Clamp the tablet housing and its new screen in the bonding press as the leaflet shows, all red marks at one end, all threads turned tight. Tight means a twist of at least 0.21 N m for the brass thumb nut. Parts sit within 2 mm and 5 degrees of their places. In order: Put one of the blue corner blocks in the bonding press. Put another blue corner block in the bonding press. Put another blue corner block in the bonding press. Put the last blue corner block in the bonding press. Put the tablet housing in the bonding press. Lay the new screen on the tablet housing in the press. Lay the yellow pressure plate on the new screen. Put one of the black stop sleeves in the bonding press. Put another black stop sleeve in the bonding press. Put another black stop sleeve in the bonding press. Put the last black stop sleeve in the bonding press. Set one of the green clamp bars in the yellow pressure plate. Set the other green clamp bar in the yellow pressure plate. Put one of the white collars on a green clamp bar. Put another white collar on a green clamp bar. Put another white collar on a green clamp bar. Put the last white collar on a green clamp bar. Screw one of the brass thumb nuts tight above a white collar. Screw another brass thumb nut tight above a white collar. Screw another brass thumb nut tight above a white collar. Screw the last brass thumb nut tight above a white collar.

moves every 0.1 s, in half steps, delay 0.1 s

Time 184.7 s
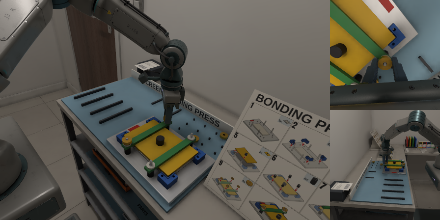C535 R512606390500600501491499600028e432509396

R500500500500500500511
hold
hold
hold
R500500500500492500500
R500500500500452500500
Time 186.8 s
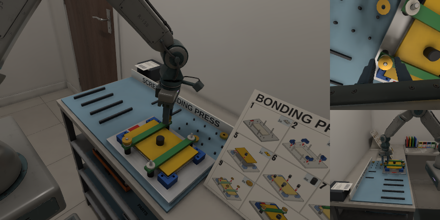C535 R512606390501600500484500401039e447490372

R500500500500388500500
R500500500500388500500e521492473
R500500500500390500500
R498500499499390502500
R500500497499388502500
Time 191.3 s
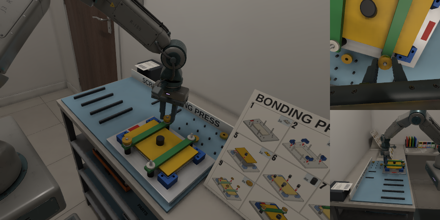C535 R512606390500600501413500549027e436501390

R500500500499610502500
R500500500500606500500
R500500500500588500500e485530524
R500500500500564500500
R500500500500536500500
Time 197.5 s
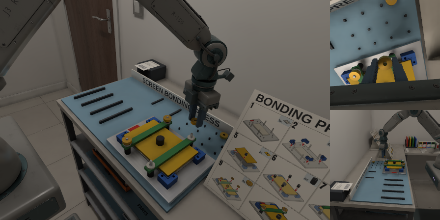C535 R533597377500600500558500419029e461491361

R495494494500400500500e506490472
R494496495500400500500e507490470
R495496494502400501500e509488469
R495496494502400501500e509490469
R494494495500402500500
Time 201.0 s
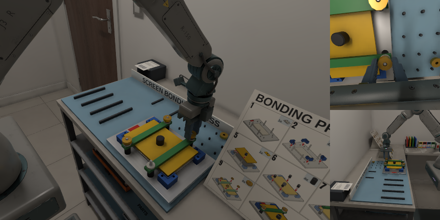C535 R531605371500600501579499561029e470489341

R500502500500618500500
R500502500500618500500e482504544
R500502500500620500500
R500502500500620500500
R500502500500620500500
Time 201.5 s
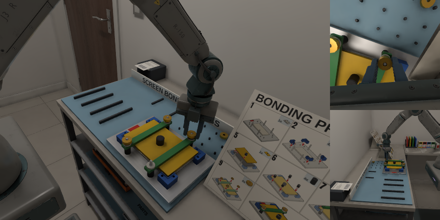C535 R531605371501600501589500455029e466490351

R500502500500618500500
R500502500500618500500
R500502500500620500500
R500502500500620500500
R500502500500618500500
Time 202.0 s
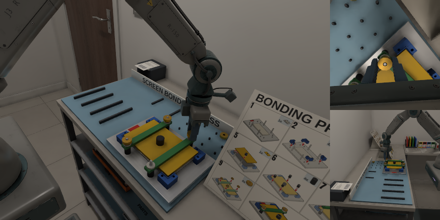C535 R531605370501600500498500400029e462492361

R500502500500618500500e485520544
R500502500500620500500
R500502500500620500500
R500502500500618500500
R500502500500618500500
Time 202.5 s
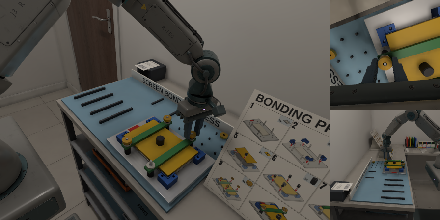C535 R531605370501600500409501459029e458497372

R500502500500620500500
R500502500500620500500e486532542
R500502500500618500500
R500502500500618500500
R500502500500620500500e488536536
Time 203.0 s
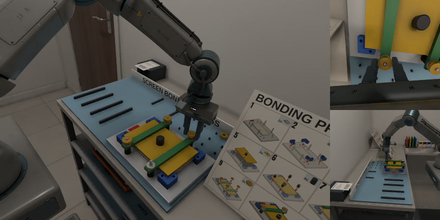C535 R531605370500600500423500564029e454504382

R500502500500620500500e486546542
R499502502500618500500
R502502501500592500500
R500502500500544500500
R500502500500512500500
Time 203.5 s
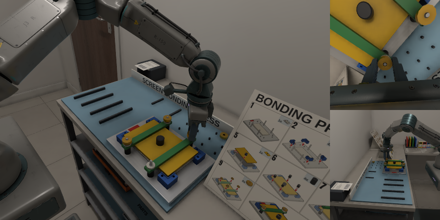C535 R531605370501600500509500600029e452514391

hold
hold
R500502500500498500510
R500500500
hold
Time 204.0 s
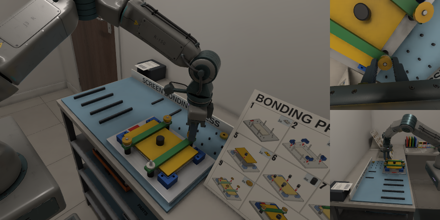C535 R531605370501600500511500599039e451514391

hold
R500500500500474500500
R500500500500426500500e504484488
R501500498500394500500
R501500498500384500500
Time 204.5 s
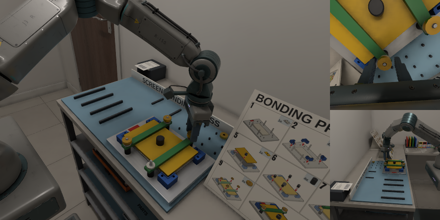C535 R531605371500600500475500597039e452512390

R500498500500382500500
R500498500500382500500
R500500500500382500500e510472470
R500500500500382500500
R500500500500382500500
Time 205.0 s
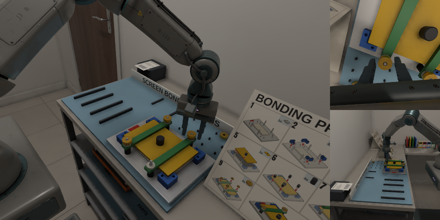C535 R531605371500600500402500520039e455503381

R500498500500382500500
R500500500500382500500
R500500500500382500500e514480465
R500500500500384500500
R500500500500384500500
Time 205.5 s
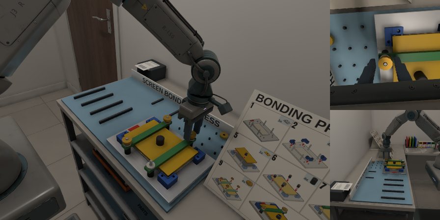C535 R531605371501600500439500421039e458496371

R498500499500382500500
R498498499500382500500
R500500500500382500500
R500500500500382500500e514492468
R500500500500382500500
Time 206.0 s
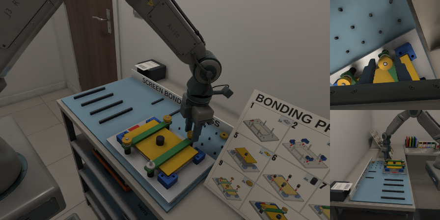C535 R531605371501600500544500410039e462491360

R500498500500384500500
R500500500500384500500
R500500500500382500500
R500500500500382500500
R500498500500382500500
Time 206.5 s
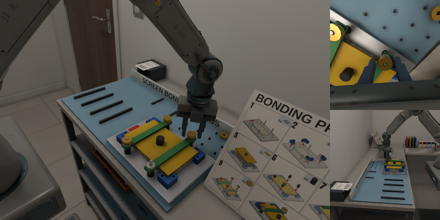C535 R531605371501600501600499499039e466490350

R500500500500382500500
R500500500500384500500
R500500500500384500500e513500472
R500500500500382500500
R500500500500382500500
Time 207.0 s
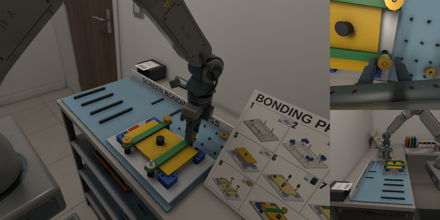C535 R531605371500600500545499589039e470489341

R500500497500382500500
R500500500500410500500
R499500502500456500500
hold
hold
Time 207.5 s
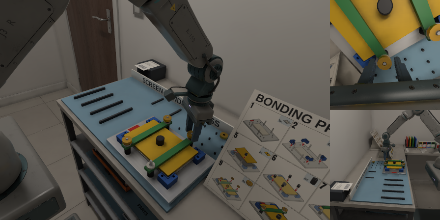C535 R531605371501600500471500596039e474490333

hold
R500500500500502500495
hold
R500500500500500500495
hold
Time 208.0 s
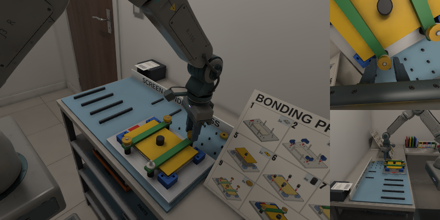C535 R531605371501600500472500596029e474490333

R500500500500500500495
hold
R500500500500526500500
R500500500500574500500
R500502500500608500500
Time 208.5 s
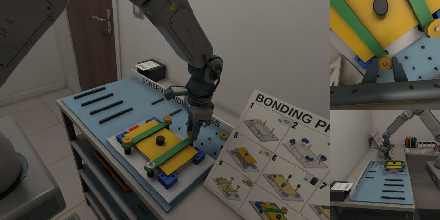C535 R531605370500600500487500599029e474490334

R500502500500618500500
R500500500500620500500
R500502500500620500500e480498543
R500502500498618499500
R500500500498618499500
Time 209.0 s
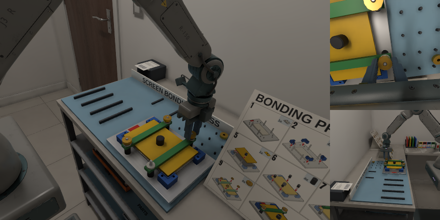C535 R531605371500600501583499556028e469489343

R500502500500618500500
R500502500500618500505
R500502500500620500500
R500502500500620500500
R500500500500618500505
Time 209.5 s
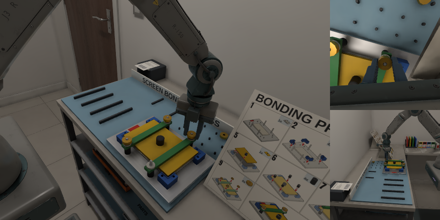C535 R531605371501600500586499449028e465490353

R500500500500618500500
R500500500500620500500e483514542
R500500500500620500500
R500500500500618500500
R500500500500618500500
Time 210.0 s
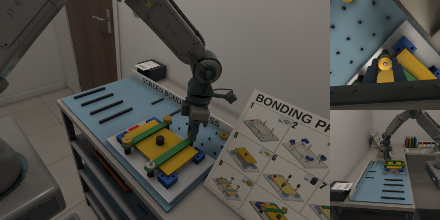C535 R531605370501600500491500400027e461493364

R500500500500618500500
R500500500500618500500e485522544
R500500500500620500500
R500500500500620500500
R500500500500618500500
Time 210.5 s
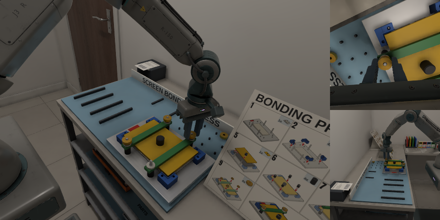C535 R531605370500600500406500465027e457498375

R500500500500618500500
R500500500500618500500e485534539
R500500500500618500500
R500500500500620500500
R500500500500620500500
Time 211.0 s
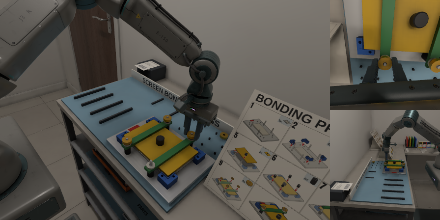C535 R531606370501600501427500569027e454506384

R500500500500618500500
R500500500500618500500e493538530
R500500500500592500500
R500500500500544500500
R500500500500512500500
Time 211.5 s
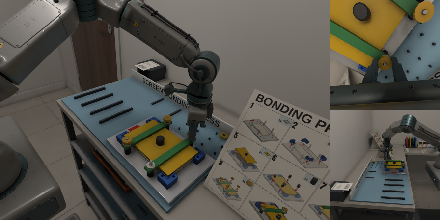C535 R531606370501600500515500599027e451515392

hold
hold
R500500500500500500512
hold
hold
hold
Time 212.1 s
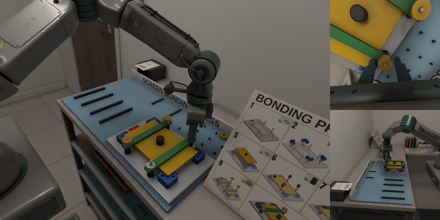C535 R531606370501600500517500598039e451515392

R500500500500472500500
R500500500500424500500
R501500498500392500500
R500500500500384500500e509470474
R500500500500382500500
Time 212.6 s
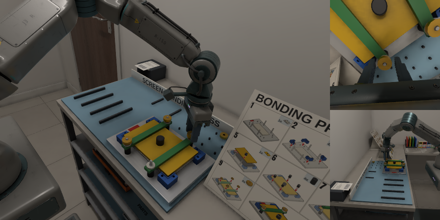C535 R531606371501600500469500595039e452511388

R500500500500380500500
R500498497500380500500
R500498500500382500500e509472469
R499500502500382500500
R500500500500382500500
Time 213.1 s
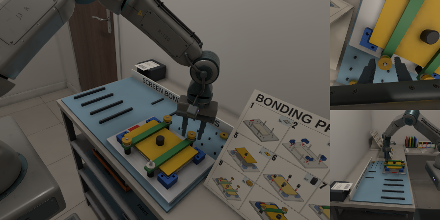C535 R531606370501600500401500514039e455502380

R501500498500382500500
R500500500500380500500
R499500502500380500500
R500498500500382500500e513482467
R500498500500382500500
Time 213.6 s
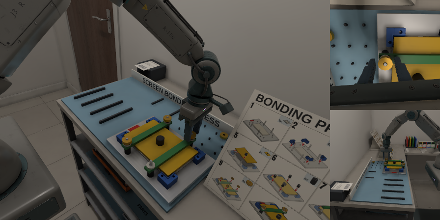C535 R531606371501600500445500417039e459496369

R499500502500382500500
R498500499500382500500
R498500499500382500500
R500500500500382500500
R500500500500382500500
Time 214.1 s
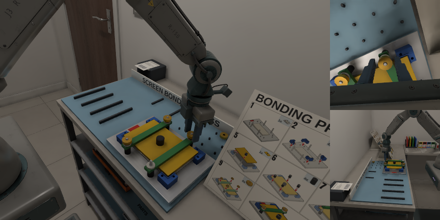C535 R531606371501600500551500414039e463491359

R500500500500382500500e514494468
R500500500500382500500
R500500500500380500500
R501500498500380500500
R500500500500382500500
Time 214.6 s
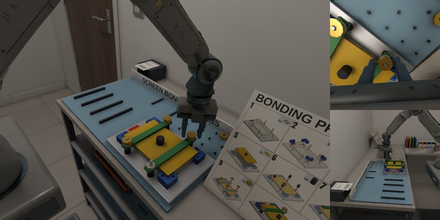C535 R531606371501600500600499508039e467489349

R500498500500382500500
R500498500500382500500
R500500500500382500500e513502470
R500500500500408500500
R498500499500456500500
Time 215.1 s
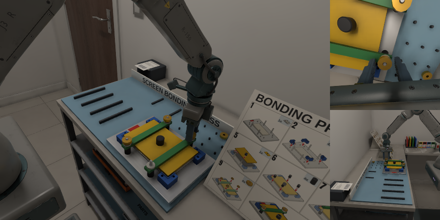C535 R531605371501600500536499593039e471489339

hold
hold
hold
R500500500500500500495
hold
R500500500500500500495
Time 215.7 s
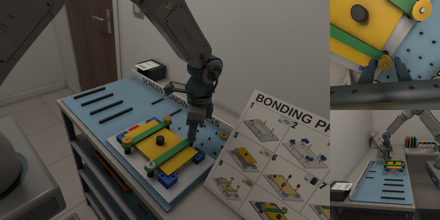C535 R531605370501600500517500599034e472489338

hold
R500500500500500500495
hold
hold
hold
R500500500500526500495
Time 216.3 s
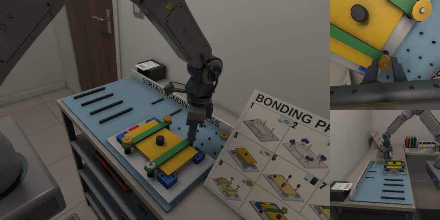C535 R531606371501600500517500599027e472489338

R500500500500572500500
R500500500500604500500
R500500500500612500500
R500500500500614500500
R500500500500614500500
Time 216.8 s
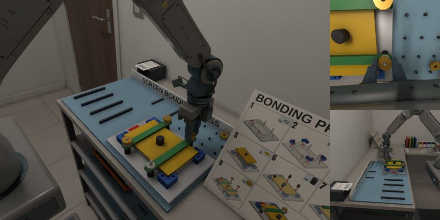C535 R531606371501600500575499567027e470489343

R500500500500614500500
R500500500500614500500e483504540
R500500500500614500500
R500500500500612500500
R500500500500612500500
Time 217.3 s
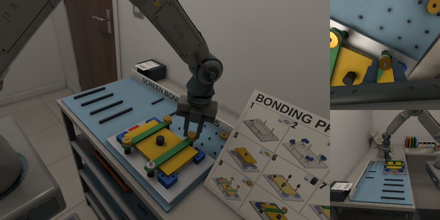C535 R531606371501600500594500466027e465490353

R500500500500614500500
R500500500500614500500
R500500500500614500500e483514542
R500500500500614500500
R500500500500614500500
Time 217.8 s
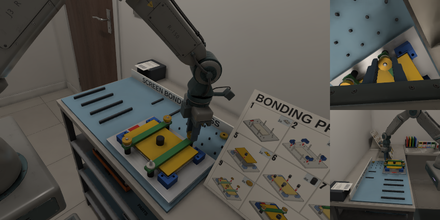C535 R531606370501600501515500401027e462493363

R500500500500614500500
R500500500500614500500
R500500500500614500500
R500500500500612500500
R500500500500612500500e484528541
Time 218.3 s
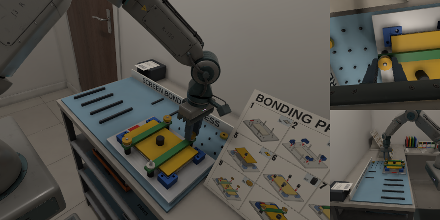C535 R531606370501600500420501440027e458497373

R500500500500614500500
R500500500500614500500
R500500500500614500500
R500500500500614500500
R500500500500614500500
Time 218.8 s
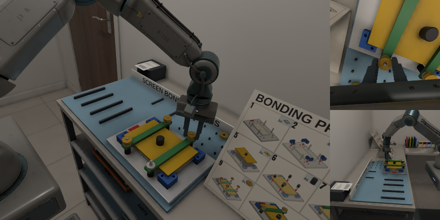C535 R531606370501600500409501542027e454505383

R500500500500600500500e491532531
R500500500500578500500
R500500500500550500500
R500500500500522500500
hold
